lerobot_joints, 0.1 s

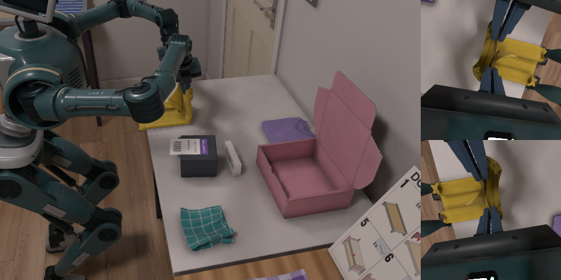R joints 101 31 -91 98 -80 74 -27, 483 -38 128, 14 31 -94, 99 5 16, 4. L joints 98 33 -86 101 96 -76 -19, 477 42 132, 16 -32 -93, -99 -5 -15, 3. Torso joints 253. Base. Camera 271 -1209 830, 20 76 -61, 97 -23 3
{"right_j1.pos": 101.3, "right_j2.pos": 31.0, "right_j3.pos": -90.8, "right_j4.pos": 98.1, "right_j5.pos": -80.1, "right_j6.pos": 73.6, "right_j7.pos": -26.8, "right_grip.pos": 4, "left_j1.pos": 98.0, "left_j2.pos": 32.6, "left_j3.pos": -85.8, "left_j4.pos": 101.1, "left_j5.pos": 96.1, "left_j6.pos": -76.1, "left_j7.pos": -19.4, "left_grip.pos": 3, "t1.pos": 252.6, "forward.pos": 0.0, "left.pos": 0.0, "turn_left.pos": 0.0}

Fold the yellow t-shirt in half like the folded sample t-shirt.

{"right_j1.pos": 101.3, "right_j2.pos": 31.0, "right_j3.pos": -90.8, "right_j4.pos": 98.1, "right_j5.pos": -80.1, "right_j6.pos": 73.6, "right_j7.pos": -26.8, "right_grip.pos": 6, "left_j1.pos": 98.0, "left_j2.pos": 32.7, "left_j3.pos": -85.8, "left_j4.pos": 101.1, "left_j5.pos": 96.1, "left_j6.pos": -76.1, "left_j7.pos": -19.4, "left_grip.pos": 5, "t1.pos": 252.6, "forward.pos": -0.2, "left.pos": 0.0, "turn_left.pos": 0.0}
